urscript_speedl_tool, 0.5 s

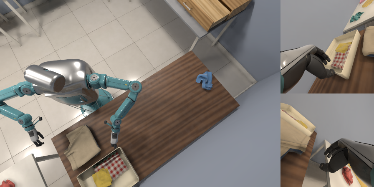R -789 1293 -4, 11 94 -32, 30 -34 -89, 33, tips 15 23 124, 21 70 126, 4 71 125. L -198 1274 -16, -2 96 -27, 4 27 96, 30, tips 15 -24 124, 21 -70 126, 4 -70 125. Base. Camera 1487, 0 96 29, 100 0 0

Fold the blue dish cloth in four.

speedl(in_tool([0.000, 0.000, 0.000, 0.00, 0.00, 0.00]), a=5) # right
rq_move(166) # right
set_thumb([0.000, 0.000, 0.000]) # right
set_index([0.000, 0.000, 0.000]) # right
set_middle([0.000, 0.000, 0.000]) # right
speedl(in_tool([0.000, 0.000, 0.000, 0.00, 0.00, 0.00]), a=5) # left
rq_move(175) # left
set_thumb([0.000, 0.000, 0.000]) # left
set_index([0.000, 0.000, 0.000]) # left
set_middle([0.000, 0.000, 0.000]) # left
set_base([-0.048, 0.079, 0.123])
